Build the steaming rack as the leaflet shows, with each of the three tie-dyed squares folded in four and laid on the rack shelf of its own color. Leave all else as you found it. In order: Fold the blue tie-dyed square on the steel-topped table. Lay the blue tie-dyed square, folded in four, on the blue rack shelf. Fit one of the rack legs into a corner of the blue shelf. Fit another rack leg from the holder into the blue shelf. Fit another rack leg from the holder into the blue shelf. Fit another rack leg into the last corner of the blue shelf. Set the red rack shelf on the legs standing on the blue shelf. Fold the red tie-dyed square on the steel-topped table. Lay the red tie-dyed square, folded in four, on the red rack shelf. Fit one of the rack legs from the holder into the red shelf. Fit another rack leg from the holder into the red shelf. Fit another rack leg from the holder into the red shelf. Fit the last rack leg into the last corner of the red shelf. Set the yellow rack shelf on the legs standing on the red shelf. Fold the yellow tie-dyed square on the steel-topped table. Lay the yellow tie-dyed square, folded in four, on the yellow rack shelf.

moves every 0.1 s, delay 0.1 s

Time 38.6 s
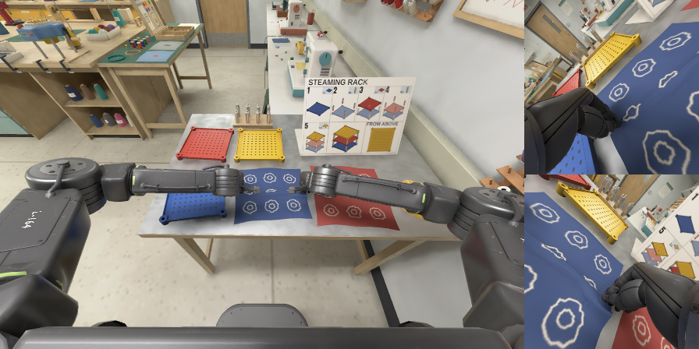C550 R536635345500600498500502600000t512542603i518539604m504540605r490538603l477540592e603575288 L480635345500600499500499400000t511459602i517463604m503460605r489461603l477460591e410569301 E500550

R500478498496500500500 L499478498496500500500
R500477498496500500500 L499478498496500500500t505479488i499511494m501506496r500499500e500480504
R500478498495500500500 L500478498495500500500t504484492i500507497m501504498r500496500l500496500e502473506
R499478497494500500500t502505498i499497499m500499499r500504500l500504500e500482507 L500478497494500501500t503489494i501504498m500503498e504469506
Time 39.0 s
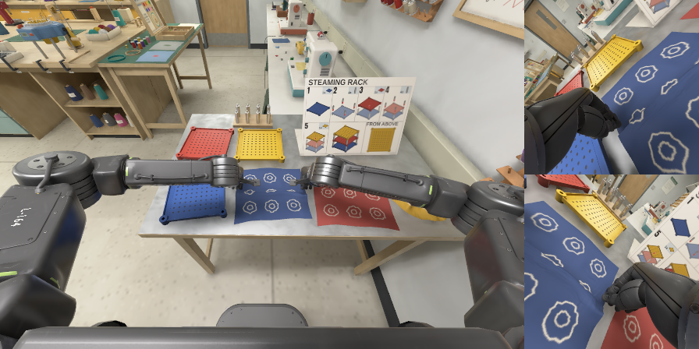C550 R536629345500600494500506600000t512542603i518539604m504540605r490538603l477540592e604572289 L480629345500600494500494400000t510459602i517462604m503459605r489461603l477460591e409565301 E500550

R499479496494500500500t502503499i499499500m500500499e499477508 L500478496494500501500t501501499i500498500m500500501e502470506
R499478495493500500500t501500499i501500500m499501500e500472508 L499479495493500500500t499505501i499496501r500499500e501474504
R500479494493500500500t500499500i501500500m499501501e499474507 L499479494493500500500t499503500e502474502
R500479493492500500500t500497500i501500500m499502501e499473506 L499479493492500500500t500501500e503474501
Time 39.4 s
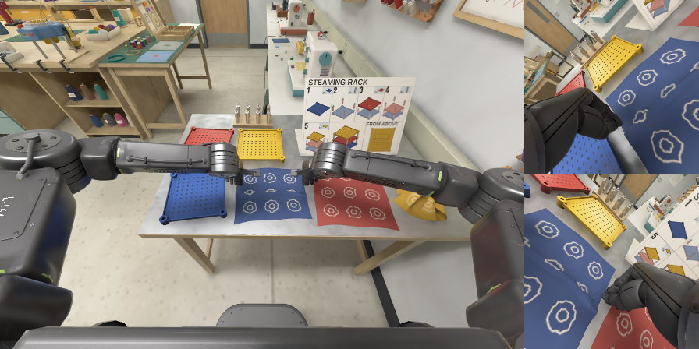C550 R536621344500599487500513599000t511540603i518542605m504541605r490542603l477544592e604565291 L480622344500599488500488401000t511460602i519462604m503459606r489458603l477456591e410555303 E500550

R500479491492500500500i500501500e499474505 L500479491493500500500e503476501
R500479490493500500500e499474504 L500479490493500500500t499500500e502478500
R500480489493500500500t500499499e499474503 L500480488492500500500t499501500i501497501e502475499
R500480487492500500500t500500499i501501500e499474502 L499480487492500500500e502473498
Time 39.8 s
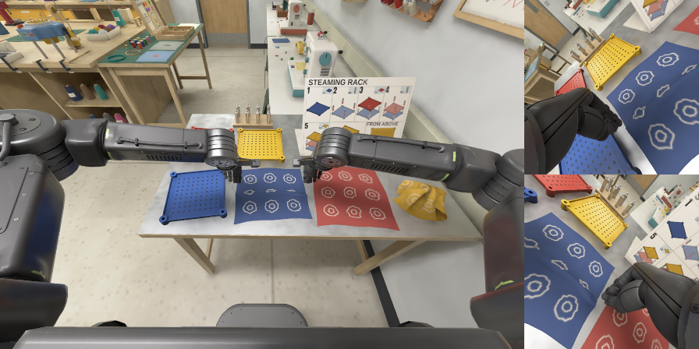C550 R536614340500597478500522597000t511538603i519541605m503541605r490542603l477544592e604554293 L480614340500598478500478402000t511461602i519462604m503459606r489458602l477456591e410544303 E500550

R500481486492500500500t500501499e499474501 L500481486492500500500i502497501e504473498
R500482486493500500500e499475500 L499482486493500500500e502479497
R500484487494500500500m499501501e498476500 L500484487494500500500m499499500e500485497
R500487490495500500500e498481500 L499488490495500500500t498501500e501489498
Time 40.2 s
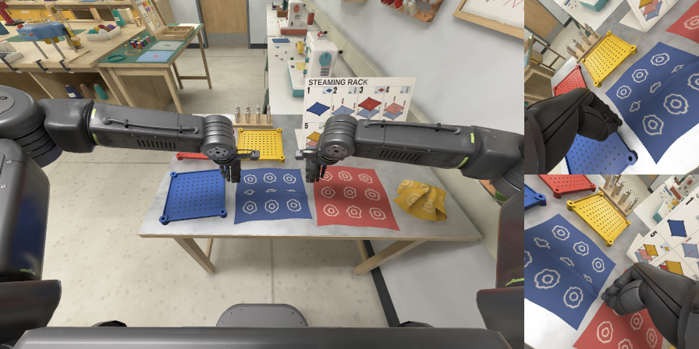C550 R536608336500595470500530595000t511538602i519540605m503541605r490542603l477544592e604547293 L480608336500596471500471404000t511461602i520462604m503459606r489458602l477456591e411537302 E500550

R500491493496500500500e498485500 L500491492i501496501e502490499
R500495495t500501499 L500495495498500501500
hold
hold
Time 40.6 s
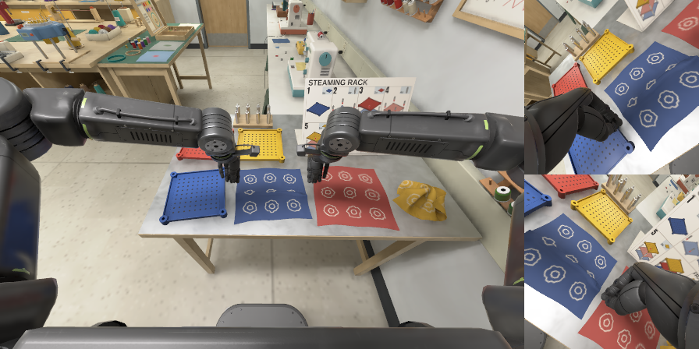C550 R536605334499594465500535594000t510538602i519540605m502542606r490542603l477544592e604541292 L480605333500594466500466406000t510461601i520461604m502458605r489458602l477456591e411533302 E500550

hold
Li502496501
Rt500501500 Lt498507501i503491502m500501498r500501499
Rm501499500 Lt497520504i502474505m502507489r501507493l502503498
Lt495539503i500459503m503509474r503513477l507512488
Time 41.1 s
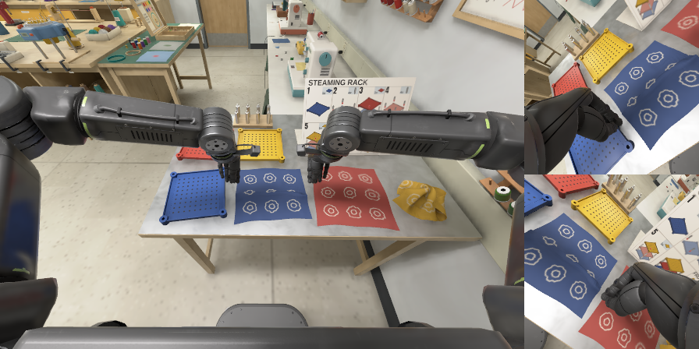C550 R536605333499594465500535594000t510538602i519540605m502542606r490542603l477544592e604541292 L480605333499594466500466406000t510463601i521459605m502459604r490458602l477456591e411533302 E500550

Rm501499499 Lt495543500i497458498m501504463r503510462l508514472
Lt501532497i494472495m499497470r501502464l503508466
Lt504516498i496485496m500496486r499496480l500500474
Lt502508498i496493497r499497493
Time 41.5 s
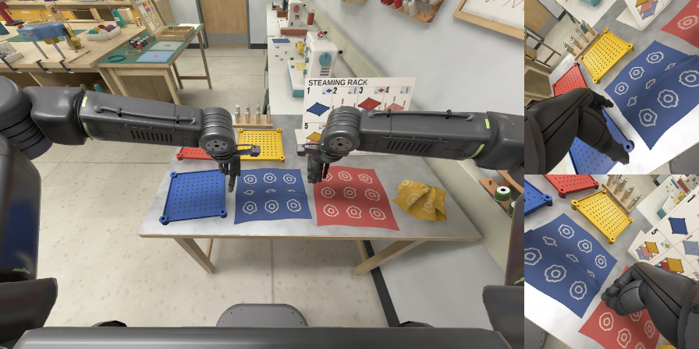C550 R536605333499594465500535594000t510538602i519540605m503542606r490542603l477544592e604541292 L480605333499594466500466406057t508508603i517414605m504463565r492468559l483469556e411533302 E500550

Lt501503499i497496498m501500498
Lt502502500r500500498l500500498
Lt503500500
Li499497499
Lr500499499l500500499
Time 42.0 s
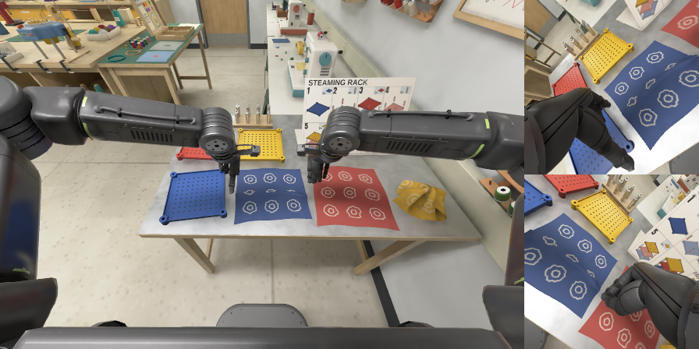C550 R536605333499594465500535594000t510538602i519540605m503542606r490542603l477544592e604541292 L480605333499594466500466406061t511511603i514414605m505463563r492468557l483468552e411533302 E500550

Rt500500499i501504501m500499499
Rt500492502i502514504m500495495r500498498l500499499 Lt501499501i499499500
Rt497473504i501530504m501490481r502490487l504493495 Ll500499499
Rt499460502i499540501m502492467r503486469l508486481 Lm501500500
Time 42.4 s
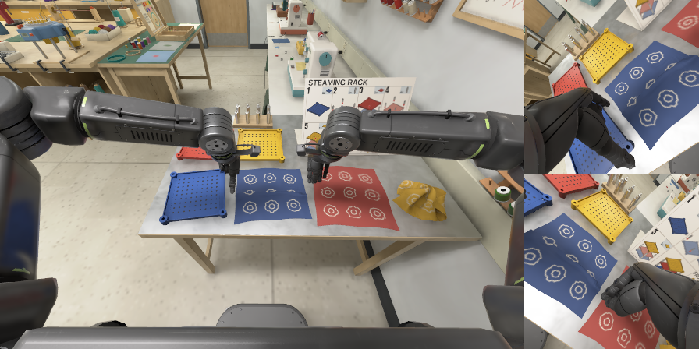C550 R536605333499594465500535594000t510537602i520542605m502541605r490541602l477544592e604541292 L480605333499594466500466406061t512510603i513411604m505463563r492467556l482468551e411533302 E500550

Rt497462499i497535498m502498466r502492462l506488466 Lt500501500
Rt502473496i497523495m500505477r500502470l501497467 Lt500501500
Ri496513496r499505485l499502479
Ri496506498m500502496
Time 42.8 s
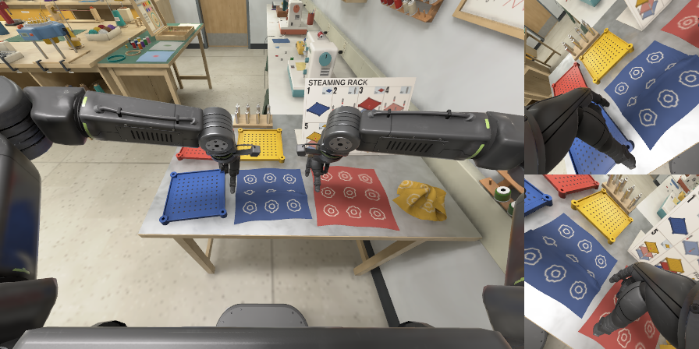C550 R536605333499594465500535594052t509495604i518584606m505535567r492530562l483530560e604541292 L480605333499594466500466406061t513511603i513411604m505463563r492467556l482467550e411533302 E500550

Rt502497500i496502499
Rt502500501r500500499l500500498
hold
Rt501501500r500501499
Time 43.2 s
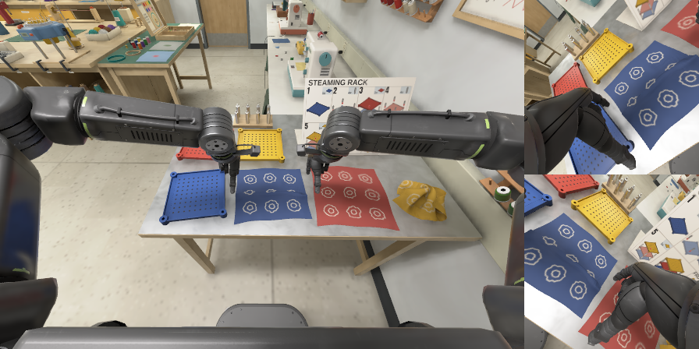C550 R536605333499594465500535594063t512488603i514589604m505537563r492532557l482532552e604541292 L480605333499594466500466406061t513511603i513411604m506463563r492467556l482467550e411533302 E500550

Ri499500500l500500499
R500500500t500505502i499489502r500501499l500501499 L499501500t500495501i500510501
R500503501502500500500t500511502i499484502 L499503501502500499500t500490501i500515501
R500507504504500500500t500513502i500485501e497497502 L499507504504500499500t500486501i500515501
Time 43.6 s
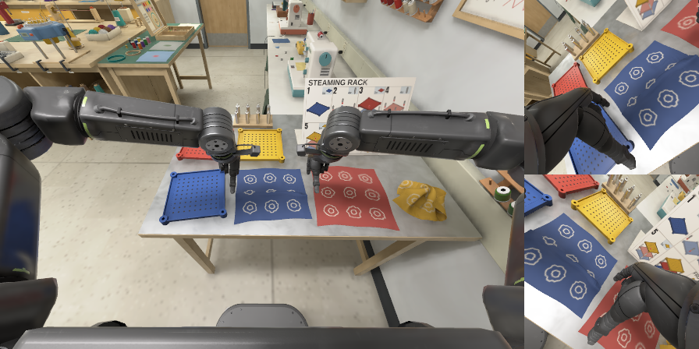C550 R536605334499594465500535594060t512490603i513587604m505537563r492533556l482532551e604541292 L480605333499594466500466406059t513510603i513414604m506463563r492467556l482467550e411533302 E500550

R500512507506500499500i500489500e496496503 L500512507506500500500t500487500i500513500
R499516509508500500500t500506500i500489500e495499504 L500517509508500500500t500488500i500513500
R499519510510500500500t500504499i500490500 L500520510509500500500t500487500i500505500
R500522510511500500500t500503498i500495500 L500521510510500500500t500494500i500505500
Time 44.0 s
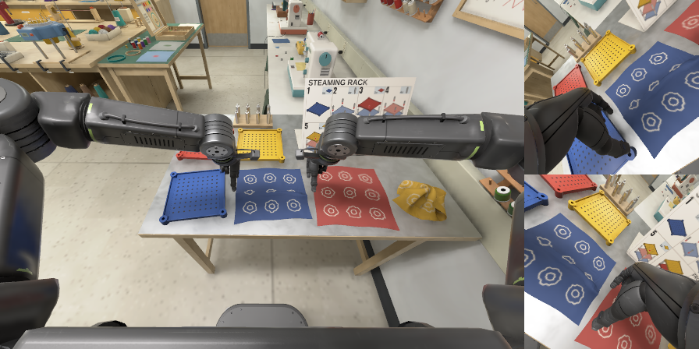C550 R537608336500596471500529596037t513504606i513569606m505537563r492534556l482533550e603541293 L480609336500596471500471404034t513494604i513433605m506463563r492467556l482467550e411535302 E500550

R500523509511500500500t500507499i500497500 L499523509510500500500t500497500
R500523508511500500500t500509500e500521502 L499523508511500499500t500498500
R500523507511500500500t500502500i500496499e501521501 L499524507511500499500t500497500
R500524505511500500500t501512499i502485497m500500498r500500498l500500499e499520502 L500524506511500499500t500493499i500507499m500500499r500500499e504516504
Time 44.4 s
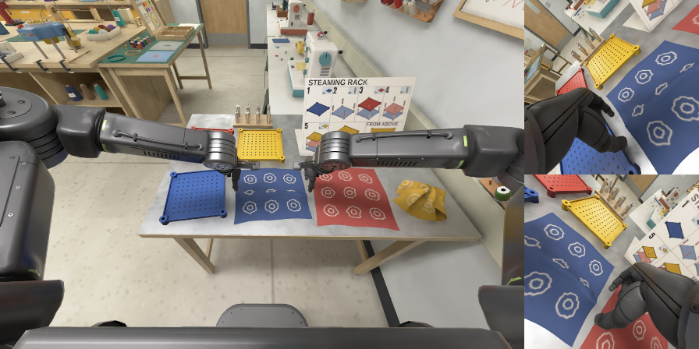C550 R537616340500598483500517598028t513510605i513563606m505537563r492534556l482533550e602545294 L480616340500598482500482402024t513487604i513437605m506463563r492467556l482467550e412540303 E500550

R500524504510500500500t500503500i500499500m500499500r500500499l500499500 L500524505510500500500t500499500i500501500
R500525504509500500500t500502500 L500524505509500500500t500494499i500506499
R500525504507500500500t499500500i499508501m500500501r500500501 L500525504507500500500t500501501i500497501
R499525503506500500500 L500525503506500500500
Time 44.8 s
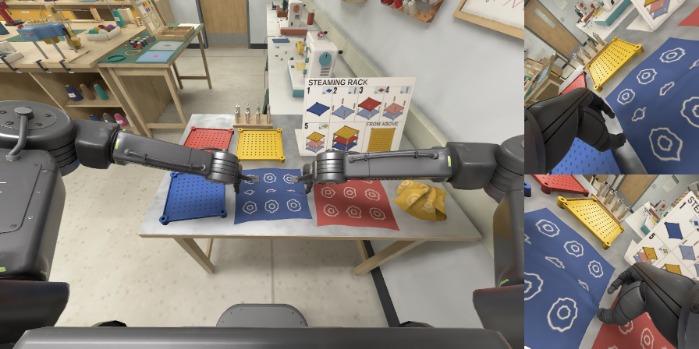C550 R537625343500600494500506600019t513516605i513559605m505536562r492534555l482532550e602552294 L480625343500600494500494400018t513483604i513441605m506463562r492467555l482467550e413546305 E500550

R499523502505500500500t500501500l500501500 L499523502506500500500
R500520501505500500500 L499520501t500501500
R500515500 L500515500504500500500
R500509499503500500500 L500509500e505506502
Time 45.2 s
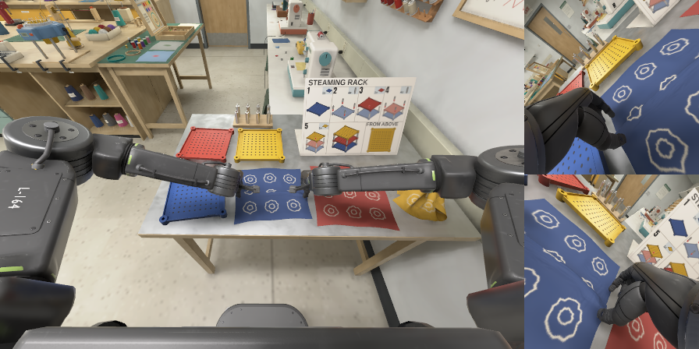C550 R536633344500600500500500600021t513516604i513562605m505537563r492534555l482533550e601557295 L480633344500600500500500400020t513483605i513438606m506463562r492467555l482467550e415552305 E500550

R500504499 L500504499
hold
hold
hold
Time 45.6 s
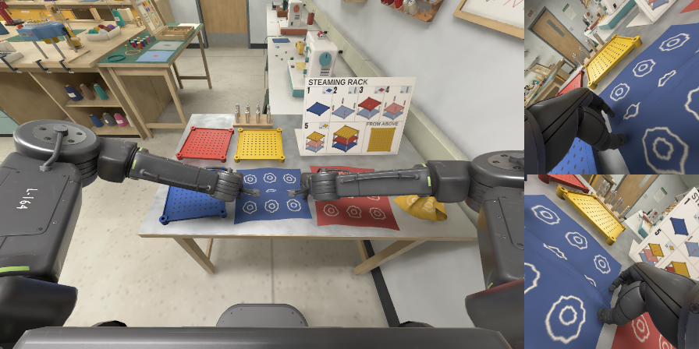C550 R537635344500600503500497600021t513516605i513562605m505537563r492534556l482533550e601559295 L480635344500600503500503400020t513484605i513438606m506463562r492467555l482467550e415553306 E500550

hold
R500500500
R500501500 L500501500
L500502500
R500502499 L500502499
R500502499 L500502499
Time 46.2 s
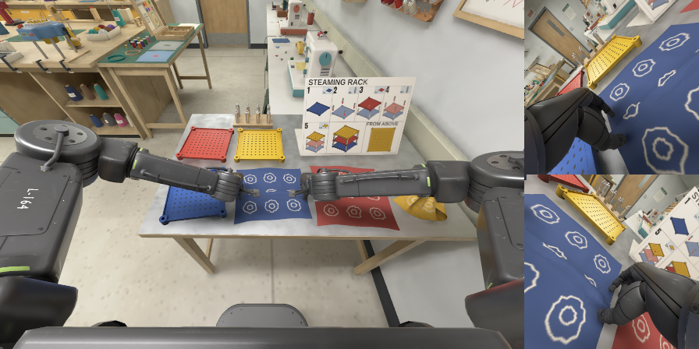C550 R537636344500600503500497600021t513516605i513562605m505537563r492534556l482533550e601560295 L480636345500600503500503400020t513484605i513438606m506463562r492467555l482467550e416554306 E500550

R500502499 L499502499
R499502499 L499503499
R499502499
R499503499 L500503499
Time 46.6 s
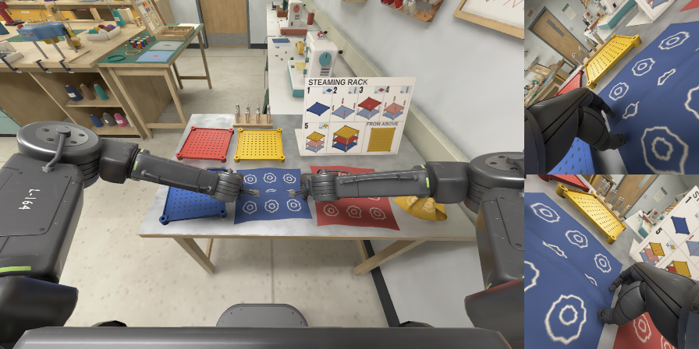C550 R537637344500600503500497600021t513516604i513562605m505537563r492534556l482533550e601560295 L480637345500600503500503400020t513484605i513438606m506463562r492467555l482467550e416554306 E500550

R500502499
Lt500501500
L499502500
hold
hold
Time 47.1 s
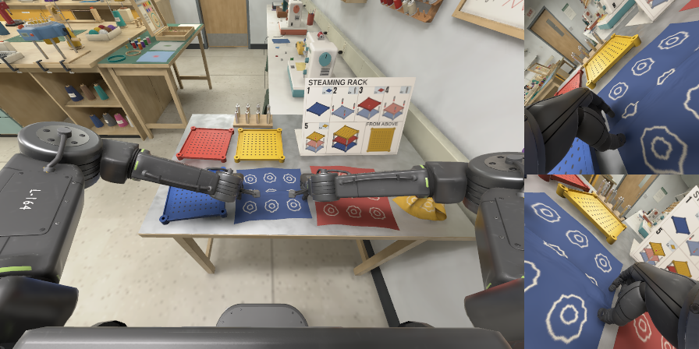C550 R537637345500600503500497600020t512517604i513562605m505537563r492534556l482533550e601560295 L480637345500600502500502400020t513483604i513438606m506463562r492467555l482467550e416554306 E500550

Rt501504500i500496500 Lt500496500i500506499
Rt500510500i500490500 L500501499t500490500
Rt501504500i500497500 Li500506500
Rt501516496i501487496m500500498r500500498l501500498 L500502500t500496500i500504500
Rt500502500i499497500m501500500r500501500l501500500 Lt500496500i500504500
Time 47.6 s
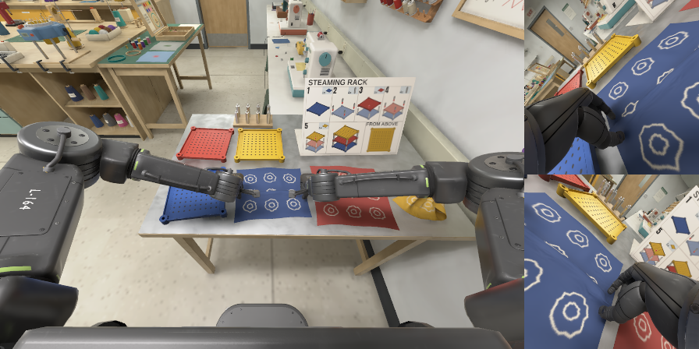C550 R537637345500600503500497600012t512522604i513556605m505537563r492534556l482533550e601560295 L480637345500600502500502400011t512477604i513444605m506463562r492467555l482467550e416554307 E500550

Rt500502501i499498501r500500501 Lt501496499i501505499
Rt500498502i500501502m500500501r500500501 Lt502481494i503518494m500500498r500499498l500500498
Rt500504499i501494498 L499501499t504469486i505528486m500500497r500500497
R500502499t502518493i504480492m500500498r500500498l500500498 Lt504470484i505527483l501500498
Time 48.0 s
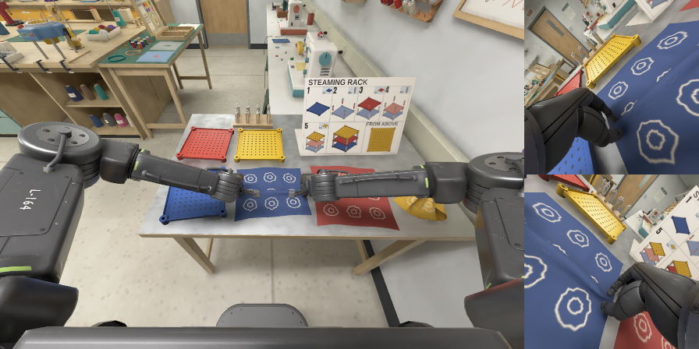C550 R537637345500600503500497600004t513528604i513552605m506537562r492534556l483533550e601560295 L480637345500600502500502400001t513471603i514452604m506463562r492466555l482467550e416555306 E500550

Rt503524489i505475488m500500497 L500501499t503477488i504521488m500500497r500500498l501500498
Rt502517493i502484493r500500497 Lt502480491i503518491r500500498
Rt501513495i499488495m500500497l500500498 Lt502484493i502514493m500500497r500500498l500500498
Rt502509497i501492497m500500497r500500498 Lt502488496i502511496r500500498l500500498
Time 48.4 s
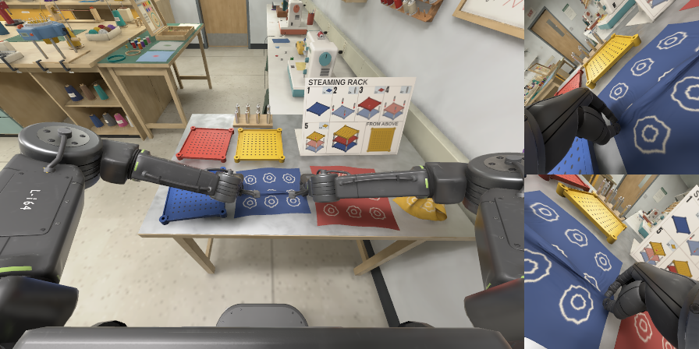C550 R537637344500600503500497600000t512534602i515544603m505537560r492534554l482533548e601561295 L480637345500600503500503400000t513466602i514455603m506463558r492466552l483467547e416555306 E500550

R500502499t502506498i501495498r500500498l501500498 Lt500493498i500507498m500500497r500500498
Rt502503499i501497499m500500497r500500498l501500498 L500502499t500496499i499504499r500500498l500500498
Rt501501500i500499500r500500498 Lt500498500i499502500m500500498r500499498l500499498
Rt501500501i500500501r500501498l500500498 Lt500499500i500501500r499499499l500499499
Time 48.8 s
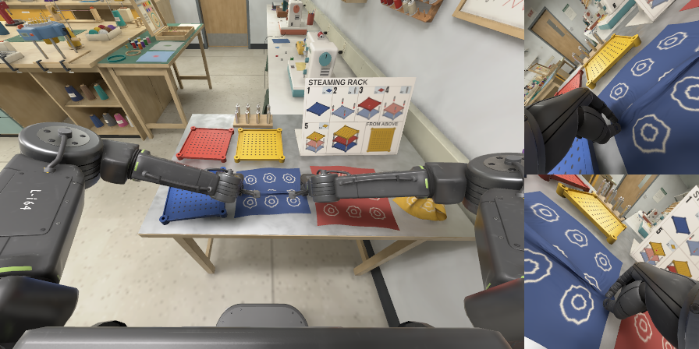C550 R537637345500600503500497600000t512533603i514545603m506537556r492533551l483533546e601561295 L480637345500600503500503400000t513466603i514455604m506463555r492467549l482467544e416555306 E500550

Rt501499501i499501501l499501499 Lt500501500i499500500m500500501r499498500l500499500
Rt501498501i499502501m500500502r499501501l500500501 L499502500t500502501m500500502r500499502l500500502
Rt501499501m500500503l500500502 Li500499500m500500503r500500503
R500502500m500500503r500500503l500500502 Lt500503501m500500503l500501503
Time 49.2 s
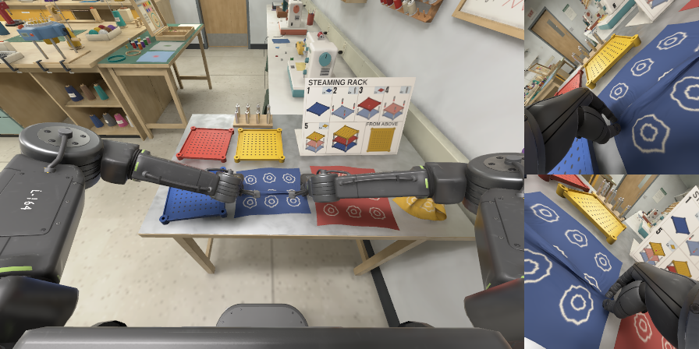C550 R537637345500600503500497600000t512532603i514545604m506537555r492534550l482534545e601561295 L480637345500600503500503400000t513467603i514454604m506463555r492465549l482466544e416555306 E500550

Rt501498501i500503501m500500503l500500502 Li500499501m500500503r500501503
Rr500500502 Lm500500503
R500502499l500499502 Lr500500502l501500501
Rm500500501r500500501 Lt500503501i500498500m500500502l501500501
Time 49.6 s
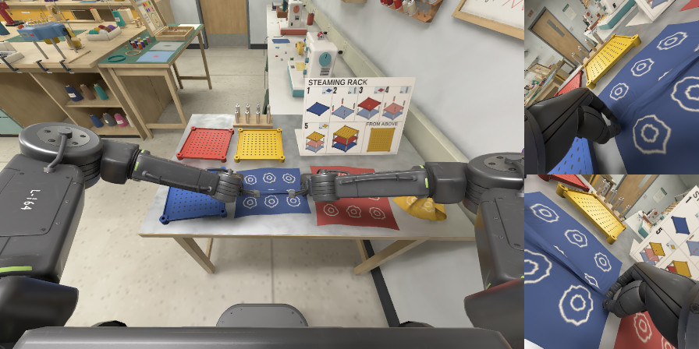C550 R537637345500600503500497600000t512532604i514545604m506537560r492534553l482533548e601561295 L480637345500600503500503400000t513467603i514453605m506463559r492466553l482467547e416555307 E500550

Ri499502501r500500501 Lr500500501
Rm500500501 Ll500500501
Lr500500501
Li499499501
Rr500500501
Rt501501500i500499500m500500501 Lt500501501i500501500m499500501
Rt502511496i502490496m500500499r500500499 L499502499t501491497i502511496m499500500r500500499
R500501499t503523490i504479489m500500498r500500498l501501498 Lt502479491i504521489m500500498r500500498l500500498
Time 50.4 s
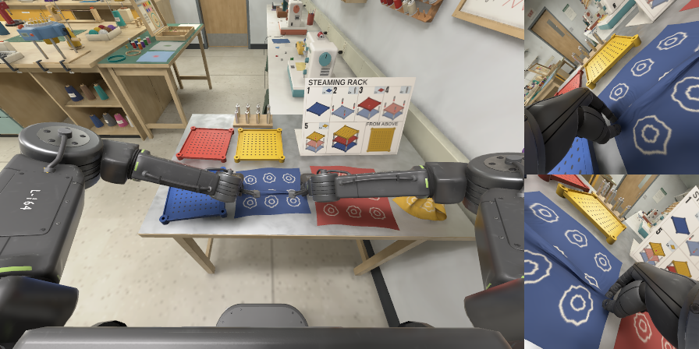C550 R537637345500600503500497600000t512532604i514545605m506537561r492534554l482533549e601561295 L480637345500600503500503400000t513467603i514453605m506463561r492466554l482467549e416555306 E500550

Rt506532481i507470480m500500497 Lt504470483i506530481
Rm500500497r500500498 L500501499i506529481m500500497r500500498
R500502499t505531481r500500498l500500498 Lt504471483m500500497r500500498l501499498
Rm500500497r500500498 Li506529481r500500498
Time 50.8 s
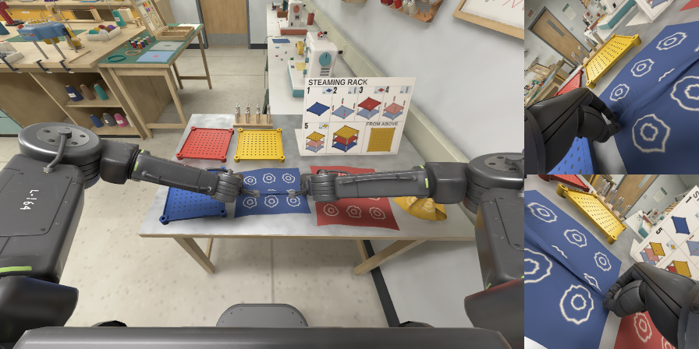C550 R537637345500600503500497600000t512534603i514543604m506537558r492534552l482534547e601561295 L480637345500600503500503400000t513465603i514455604m505463559r492466552l482467547e416555306 E500550

R500501499r500500498l500500498 Lm500500497r500500498l501499498
Rm500500497r500500498l500501498 Lt504471483r500500498l500500498
R500502499t506531482i507470480r500500498 Lm500500498r500500498
Rm500501498r500501498l500501498 L499502499i506530480m500500498r500499498l500500498
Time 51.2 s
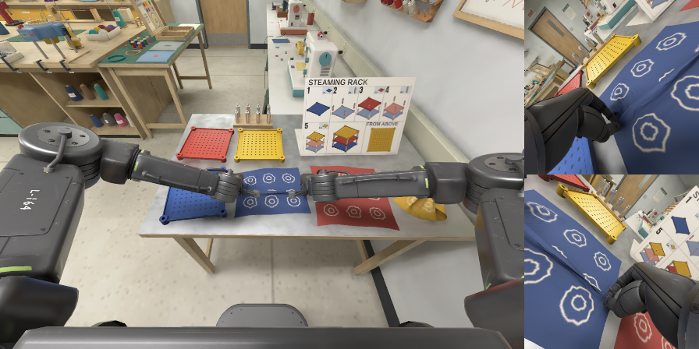C550 R537637345500600503500497600000t511534603i514543604m506537555r492534550l482534545e601561295 L480637345500600503500503400000t513465603i514455604m505463555r492466550l482466545e416555306 E500550

Li507531480
Rm500501499r500501499 Lm500499498l500499499
Rt507531482r500501499 Lr499499499
Lt505473484i507532479
hold
Lr500499499
Lt505473483
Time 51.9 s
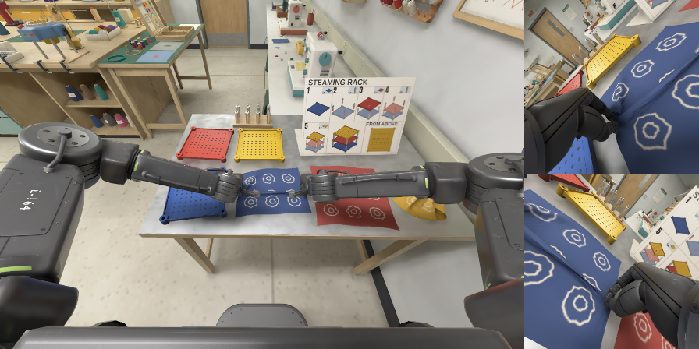C550 R537637345500600503500497600000t511535603i514543604m506538553r492536547l482535543e601561295 L480637345500600503500503400000t512462602i514454605m505462553r491464547l482465543e416555306 E500550

R500500500 L499501500
R500499499499500500500 L499499500
R500496499 L500497500499500500500
R500494499499500500500 L500494499
R499492499499500500500i507470479 L500492499499500500500
R499491499 L500491498t505472483
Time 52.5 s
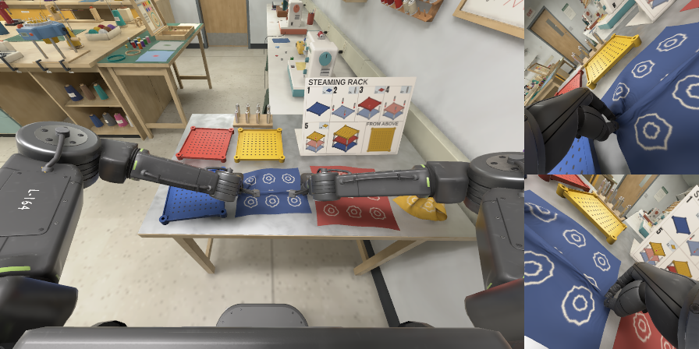C550 R537636344500600502500498600000t511535603i514543604m506538553r492536547l482535543e601560294 L480636345500600502500502400000t512462602i514455605m505462552r491464547l482465543e415554306 E500550

R500490499499500500500 L500491499499499500500
R500491499 L500491499
R500491499499500500500 L499492500499500500500
R499493499499500500500 L499493499499500500500i507533478
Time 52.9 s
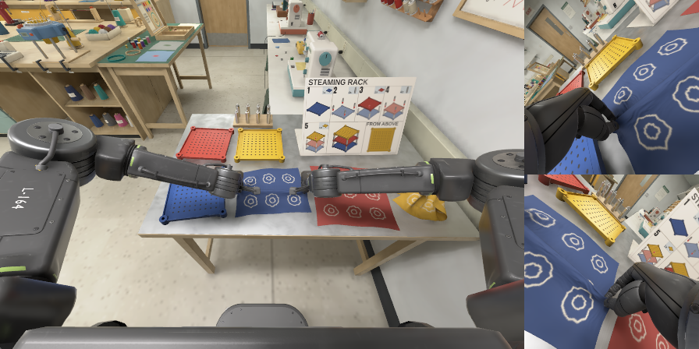C550 R537633344500600501500499600000t511535603i514543604m506538553r492536547l482535543e601558294 L480633344500600501500501400000t512462602i514454605m505462552r491464547l482465543e415552306 E500550

R499494499 L499495499
L500496499
R500498499
hold
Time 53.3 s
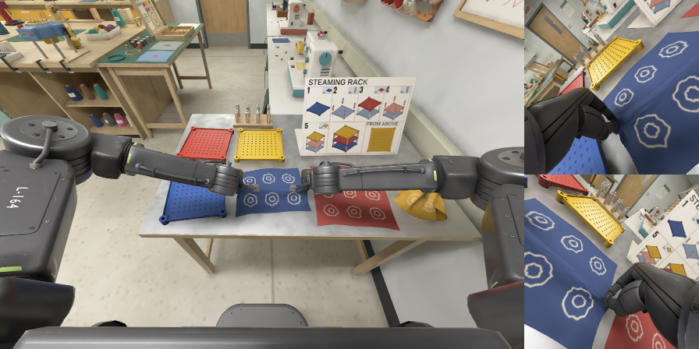C550 R536631344500600500500500600000t511535603i514543604m506538553r492536547l482535543e602557294 L480631344500600500500500400000t512462602i514455605m505462552r491464547l482465543e414551305 E500550

hold
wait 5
R500497499499500500500 L499497499499500500500
R500494499498500500500 L499494499498500500500
R500490499497500500500 L499490499497500500500
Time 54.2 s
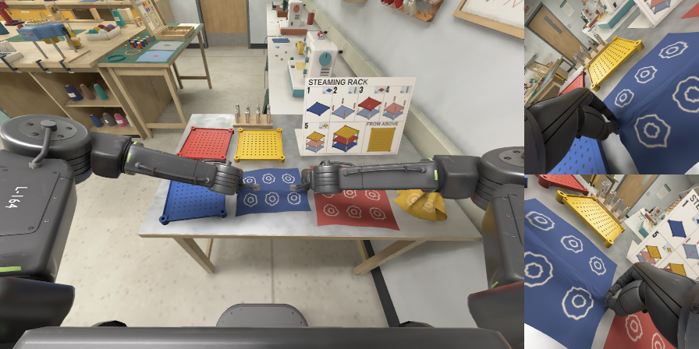C550 R537631344500600499500501600000t511535603i514543604m506538553r492536547l482535543e602557294 L480631344500600499500499400000t512462602i514455605m505462552r491464547l482465543e414551305 E500550

R500486499495500500500 L500487498496500500500e501487500
R499483499494500499500 L500484498495500500500
R499481498494500500500 L500482497494500500500
R499481498494500500500e499485502 L499481497493500500500
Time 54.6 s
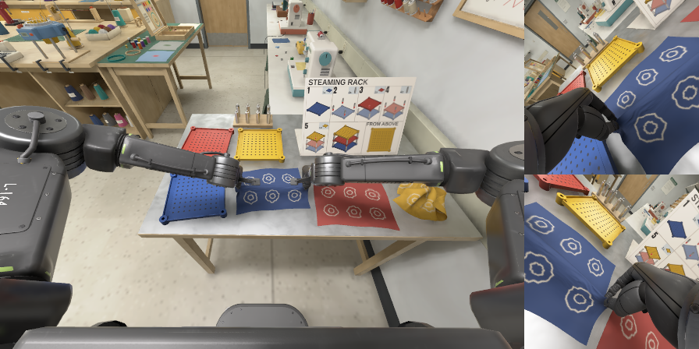C550 R537626344500600494500506600000t511535603i514543604m506538553r492536547l482535543e602554294 L480626344500600495500495400000t512462602i514455605m505462552r491464547l482465543e414547305 E500550

R500481497494500500500 L499480497493500500500
R500481497494500500500 L500481496494500500500t506471482
R500482496493500500500 L500481496494500500500
R500482496493500500500 L500482495494500500500
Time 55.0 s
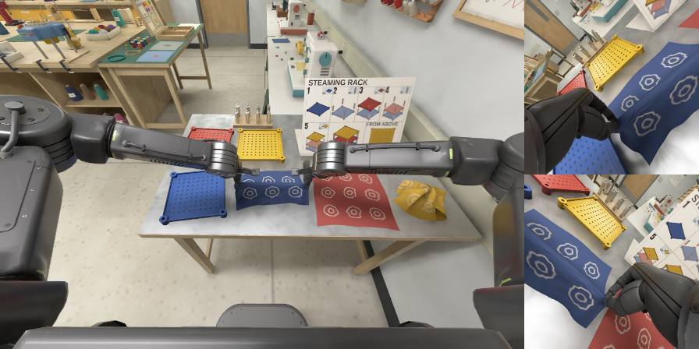C550 R536620343500599487500513599000t511535603i514543604m506538553r492536547l482535543e602550294 L480620343500599487500487401000t512462603i514455605m505462552r491464547l482465543e413543304 E500550

R500482495493500500500 L499482495494501500500
R500481494494500500500 L499482494493500500500
R500482493494500499500 L499482493493500500500
R500482492494500499500 L500482492493500500500
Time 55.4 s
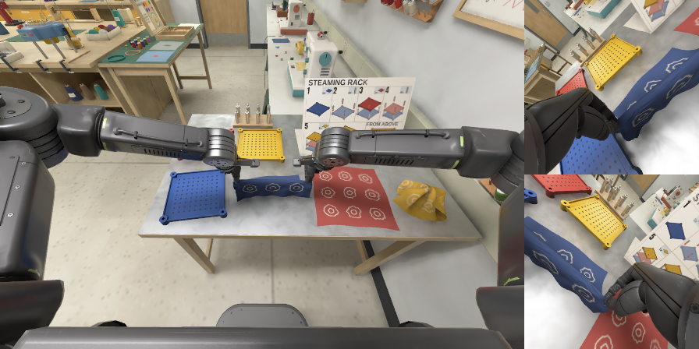C550 R537614341500598479500521598000t511535603i514543604m506538553r492536547l482535543e602546294 L480614341500598479500479402000t512462603i514455605m505462552r491464547l482465543e412539303 E500550

R500483491493500500500 L500483491494500500500
R500483490493500500500e501488498 L500483490494500500500
R500483490494500500500e499484499 L500483490494500500500t507469481e500489497
R500484490494500500500e498484499 L500484490494500500500
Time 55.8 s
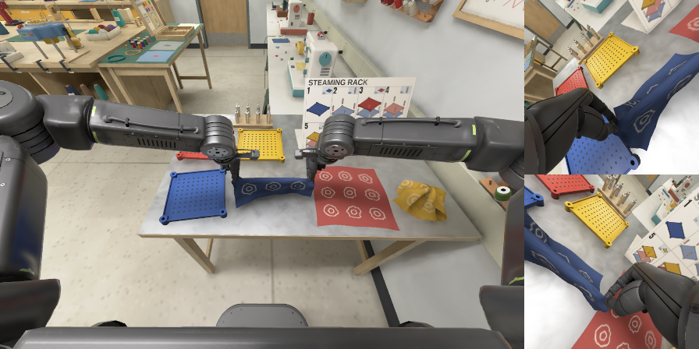C550 R537608338500596472500528596000t511535603i514543604m506538553r492536547l482535543e603543293 L480608338500596472500472404000t508463602i515458604m505462552r491464547l482465543e411536302 E500550

R500486490495500500500e499484498 L499486490494500500500
R500489492495500500500 L499489492t510472483i506529480
R500492494 L499492494497500500500t508485490i502510493
Ri507469479 Lt508486492
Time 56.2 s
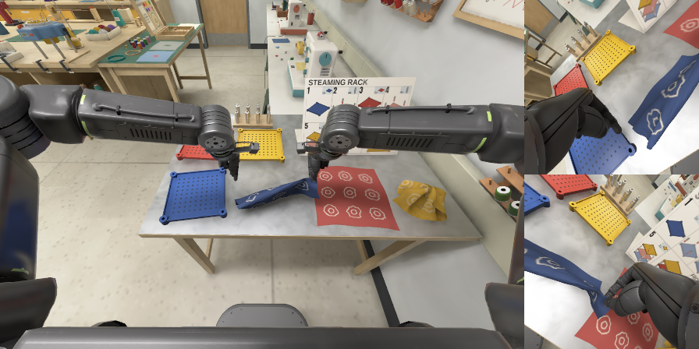C550 R537604335500594466500534594000t510536603i514543604m506538553r492536547l482535543e602538293 L480604335500594467500467406000t508450596i518475595m505461552r491464547l482465543e411533301 E500550

L500498498
hold
Rt507531482
hold
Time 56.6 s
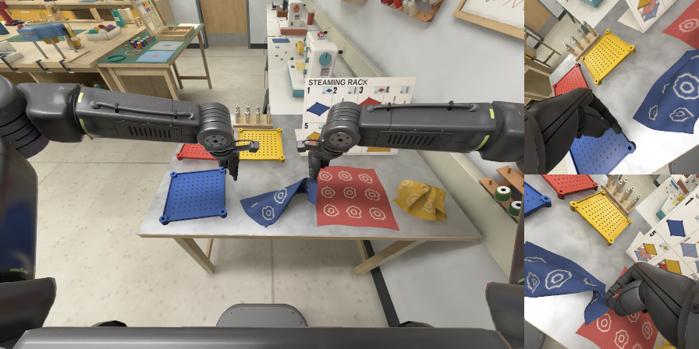C550 R537603335500594465500535594000t510535603i514543605m506538553r492536547l482535543e602537292 L480603335500594466500466406000t510449597i517475596m505460552r491464547l482465543e411532301 E500550

Lt505491495i501505497m500501499r500499499l500499499
Rt507531481 Lt502517508i497482510m500503510r500503509l500502507
Lt502517507r500503509
Li498485507
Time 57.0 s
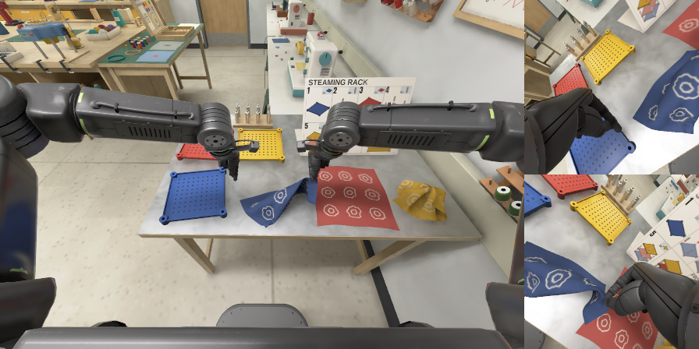C550 R537603335500594465500535594000t510536603i514543605m506538553r492536547l482535543e602537292 L480603335500594466500466406000t509455600i516469601m505462556r492466551l482466545e411532301 E500550

Lt503509503i499489504
Lt504510503i500490504
Lt504509503
Lt504507503i500492503
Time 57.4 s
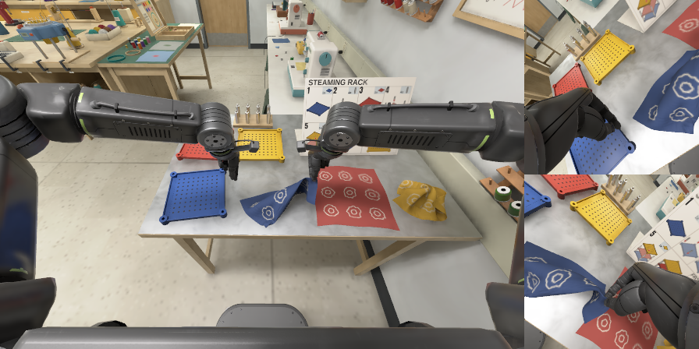C550 R537603335500594465500535594000t510536603i514543605m506538553r492536547l482535543e602537292 L480603335500594466500466406000t508460601i516463604m505463562r492467555l482467550e411532301 E500550

hold
Lt503505502
hold
Li501494502
hold
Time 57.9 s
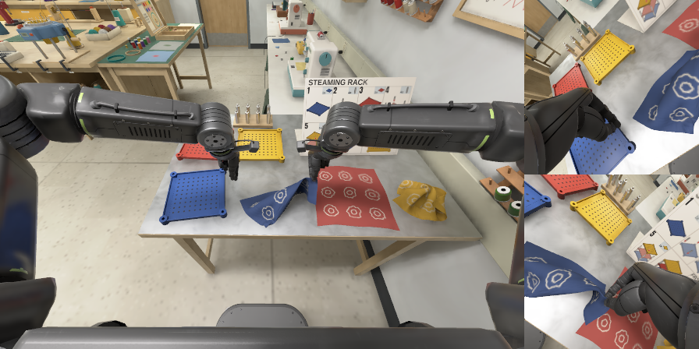C550 R537603335500594465500535594000t510536603i514543605m506538553r492536547l482535543e602537292 L480603335500594466500466406000t508461601i516462604m505463562r492467555l482467550e411532301 E500550

Lt503506502i501494502
Lt502505502i500494502
Rt507530482 Lt502506501i501493502
R500501498t505525487i505474485 L500500499t502510501i500489502
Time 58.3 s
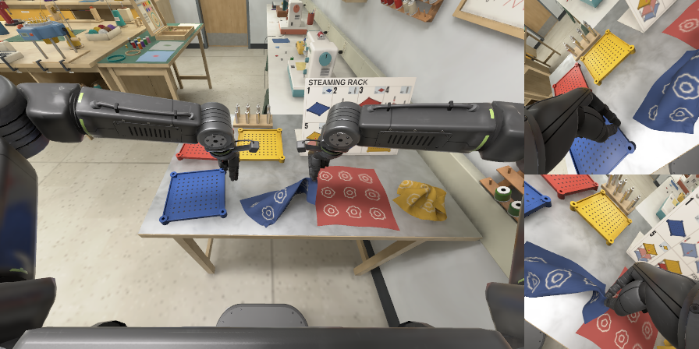C550 R537603335500594465500535594000t510536603i514543605m506538553r492536547l482535543e602537292 L480603335500594466500466406000t508465602i517458605m505463562r492467555l482467550e411532301 E500550

R499503496501500500500t505521490i504478488 L500502498501499500500t501513500i498486501
R499506492502500500500t504518493i503481491 L501505497503499500500t501516501i498482501
R498510489504500500500t504516494i503484493 L502507497504498500500t501511501
R498513487504500500500t504514494i502485493 L503509497505497500500i498492499
